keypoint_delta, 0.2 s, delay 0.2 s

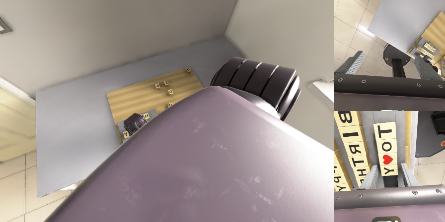R -123 720 198, 0 100 0, 39 0 -92, 48. L -500 218 103, 0 100 0, 64 0 77, 110. Base. Head -50 64. Camera 760, 0 90 44, 100 0 0

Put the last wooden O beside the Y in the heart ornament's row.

R501482501501500496498500504 L500500500500500500500500500 B500500500 E501500
